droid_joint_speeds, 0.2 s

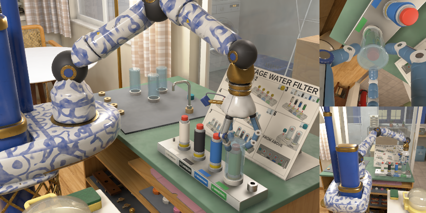R joints 26 52 -54 81 44 69 -93, 350 -457 161, 1 0 -100, 99 13 1, 47, tips 0 -31 147, 27 16 146, -27 17 146. Torso joints 534. Base. Camera -338 -1121 659, 51 77 -38, 83 -55 -1

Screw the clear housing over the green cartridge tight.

[-0.15, 0.22, -0.38, -0.04, 0.32, 0.21, 1.98, 0.77, 0.000, 0.000, 0.000, 0.000, 0.000, 0.000, 0.000, 0.000, 0.000, 0.001, 0.000, 0.000, 0.00]
